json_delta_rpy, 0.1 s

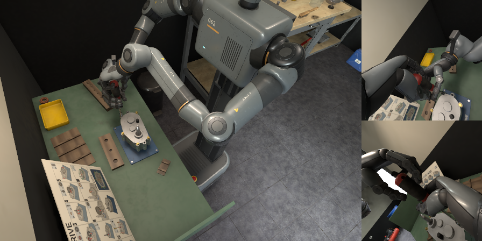R 465 -177 1084, -19 98 0, 98 19 0, 5, tips 17 36 123, 24 58 124, 6 57 124, -14 58 121. L 470 -200 1141, -1 1 -100, -68 73 1, 42, tips 17 -18 123, 26 -76 125, 6 -76 124, -13 -41 66. Base. Camera 698 392 1807, -42 -39 -82, -77 63 10

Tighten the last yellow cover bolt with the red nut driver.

{"left": {"rotation": {"roll": -0.2, "pitch": 0.0, "yaw": 3.0}, "grip": 0.34, "thumb": {"thumb_x": 0.0, "thumb_y": -2.4, "thumb_z": 0.0}, "index": {"index_x": 0.2, "index_y": 2.5, "index_z": 0.0}, "middle": {"middle_x": 0.0, "middle_y": 2.4, "middle_z": 0.0}}}
